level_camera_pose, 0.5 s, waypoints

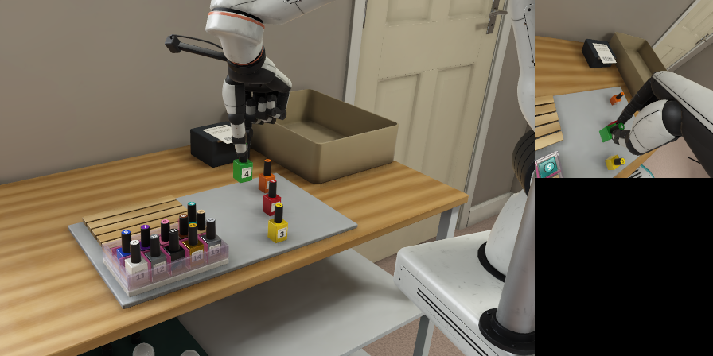R -28 398 1002, -1 100 0, 25 0 97, 3, tips 21 48 177, 23 80 179, 9 64 89, -15 61 80, -31 59 73. Camera 593, 2 43 90, 100 -4 0
R493600501499600500525500597003t500500500i500500500m500500500r500500500l500500500

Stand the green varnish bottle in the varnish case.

R464604477499600500523500597000t501511497i502490496r500501500l501500501
